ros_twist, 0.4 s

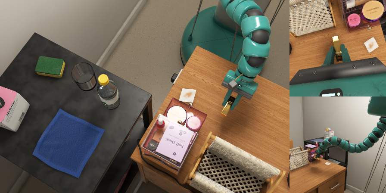R 660 190 135, 54 0 -84, -1 -100 -1, 21. Camera 1155 178 1367, -28 -21 -94, -50 86 -4

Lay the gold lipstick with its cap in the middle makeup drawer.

twist: {linear: {x: 0.157, y: -0.132, z: 0.049}, angular: {x: -0.02, y: 0.00, z: 0.03}}
gripper: {position: 0.000}
